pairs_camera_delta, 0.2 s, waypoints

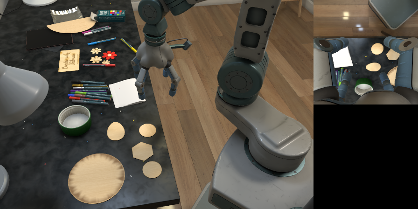R -7 -69 901, -1 70 71, -57 58 -58, 112, tips 0 -64 158, 67 0 158, 0 67 158, -67 0 158. Camera 760, 1 -70 -71

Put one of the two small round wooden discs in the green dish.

position x=-13 y=+48 z=+7 rotation rx=-0.1 ry=-0.2 rz=+0.1 grip=-19 thumb thumb_x=+0 thumb_y=+12 thumb_z=+0 index index_x=-11 index_y=+0 index_z=+0 middle middle_x=+0 middle_y=-11 middle_z=+0 ring ring_x=+11 ring_y=+0 ring_z=+0
